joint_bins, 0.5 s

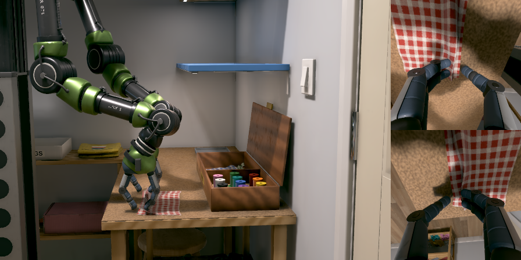R joints 18 -6 81 -10 -113 -16, 316 -318 24, 1 0 -100, 100 -6 1, 19, tips 0 -19 145, 12 18 147, -12 18 147. L joints -49 22 44 27 -96 41, 325 -134 24, 0 0 -100, -100 5 0, 20, tips 0 19 145, 12 -18 147, -12 -18 147. Torso joints 790. Base. Camera 353 -1629 410, 9 99 -14, 100 -9 -1

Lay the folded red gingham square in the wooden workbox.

128 128 127 128 129 128 40 128 128 128 128 128 128 128 128 128 128 128 127 129 129 127 40 128 128 128 128 128 128 128 128 128 128 128 128 128
